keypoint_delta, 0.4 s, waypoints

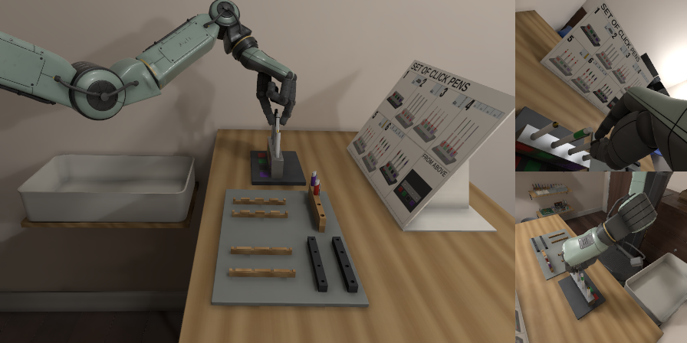R 55 262 843, 5 95 -30, 97 -12 -22, 0, tips 19 44 149, 22 70 150, 8 54 76, -14 52 67. Camera 1225, 1 43 90, 100 -3 0

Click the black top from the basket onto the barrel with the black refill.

R500500500496501501504500499t501497500i500503500m500500501r500500500
